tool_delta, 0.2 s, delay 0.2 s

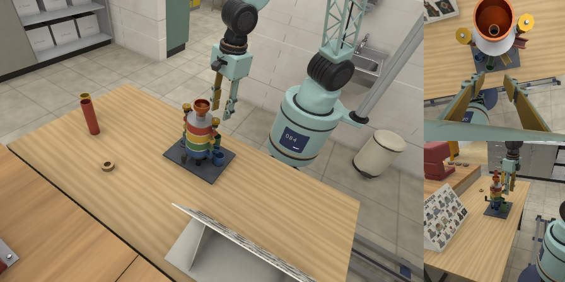R 101 559 751, -1 100 -2, -62 1 78, 60. Base. Camera 774, 8 70 71, 99 -11 0

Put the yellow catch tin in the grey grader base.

R556569438500498496500 B500500500
